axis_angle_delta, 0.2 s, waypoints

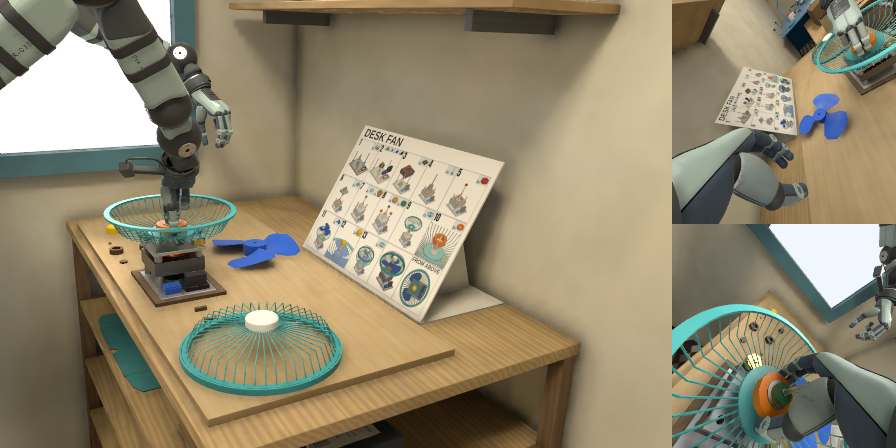R 440 -78 121, 0 0 -100, 26 97 0, 52, tips 12 7 104, 20 70 105, 5 72 105, -8 34 54. L 622 203 212, 0 0 -100, -49 87 0, 29, tips 12 -18 105, 20 -60 105, 5 -60 106, -8 -34 56. Base. Camera 119 -1154 469, 50 81 -30, 86 -52 4

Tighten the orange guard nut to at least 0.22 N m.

right position: 0.0 0.0 0.0; rotation: -0.02 0.02 -1.00 18.0; gripper: 4.5; thumb: 0.0 0.5 0.0; index: -0.1 0.0 0.0; middle: 0.0 -0.5 0.0; ring: 0.0 0.0 0.1
left position: -0.1 0.1 0.1; gripper: 2.9; thumb: 0.0 0.0 0.0; index: 0.0 0.0 0.0; middle: 0.0 0.1 -0.1; ring: 0.0 0.0 -0.1
base: 0.0 -0.1 0.0
